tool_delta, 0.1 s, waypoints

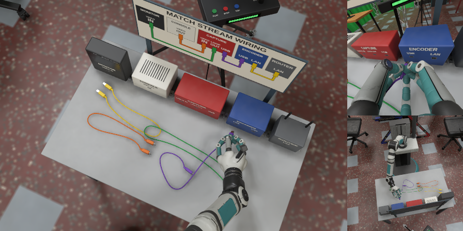R 209 1321 322, 6 45 89, 35 83 -44, 7, tips 0 -11 142, 7 -3 140, 6 8 142, -4 12 143, -10 -7 143. Base. Camera 1403, 0 95 30, 100 0 0

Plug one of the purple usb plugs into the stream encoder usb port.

R504502506514491533493t500513491i483506487m486482483r511479483l522512483 B500500500
